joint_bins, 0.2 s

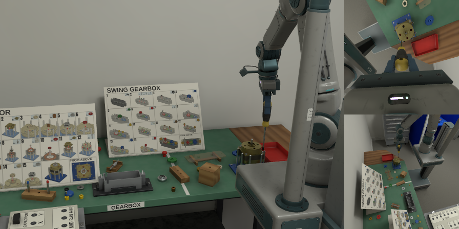R joints -48 10 -47 128 5 46 -76, 413 14 275, -2 -7 -100, 96 -28 0, 31. Torso joints 598. Base. Camera -1018 715 846, 91 -21 -36, -22 -97 2

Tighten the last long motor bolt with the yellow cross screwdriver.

142 121 145 132 120 122 48 51 128 128 128 128
